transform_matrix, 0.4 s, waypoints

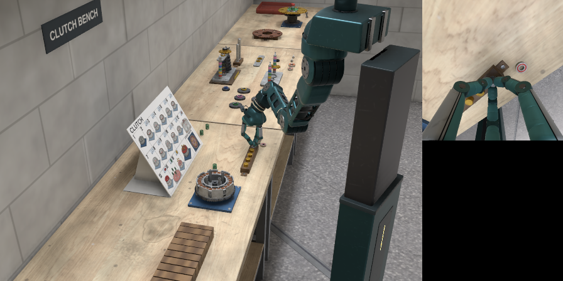R 486 -272 897, 0 0 -100, -80 -61 0, 5, tips 0 -9 152, 10 6 152, -10 6 152. Base. Camera -523 1303 1905, 54 -69 -47, -79 -61 -2
matrix: 0.605 -0.796 -0.004 0.486 -0.796 -0.605 0.001 -0.272 -0.003 0.002 -1.000 0.897; gripper: 0.005; thumb: 0.000 -0.009 0.152; index: 0.010 0.006 0.152; middle: -0.010 0.006 0.152
base: 0.000 0.000 0.000

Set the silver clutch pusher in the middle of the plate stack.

matrix: 0.619 -0.785 -0.011 0.485 -0.785 -0.619 0.003 -0.252 -0.009 0.007 -1.000 0.934; gripper: 0.000; thumb: 0.000 0.000 0.146; index: -0.004 -0.002 0.144; middle: 0.003 -0.002 0.144
